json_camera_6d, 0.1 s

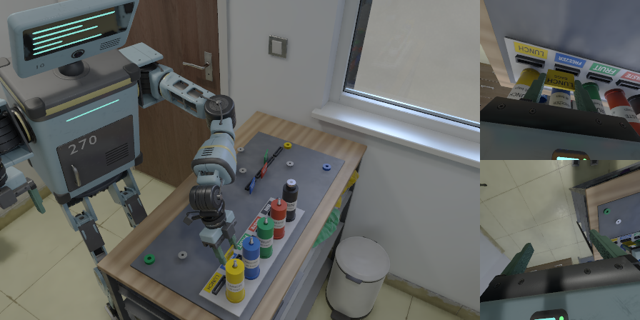R -505 144 870, 7 80 59, 59 -51 63, 110. L -34 274 1142, 28 83 48, 49 -55 67, 53. Base. Camera 1025, 0 -77 -64
{"right": {"position": [-0.505, 0.144, 0.870], "rotation": [-0.806, -0.301, 0.509, 0.587, -0.513, 0.627], "gripper": 0.110}, "left": {"position": [-0.034, 0.274, 1.142], "rotation": [-0.825, -0.053, 0.562, 0.493, -0.553, 0.671], "gripper": 0.053}, "base": [0.000, 0.000, 0.000]}

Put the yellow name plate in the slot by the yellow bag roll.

{"right": {"position": [-0.505, 0.144, 0.870], "rotation": [-0.806, -0.301, 0.509, 0.587, -0.513, 0.626], "gripper": 0.110}, "left": {"position": [-0.052, 0.303, 1.108], "rotation": [-0.818, -0.052, 0.572, 0.501, -0.554, 0.665], "gripper": 0.049}, "base": [0.000, 0.000, 0.000]}
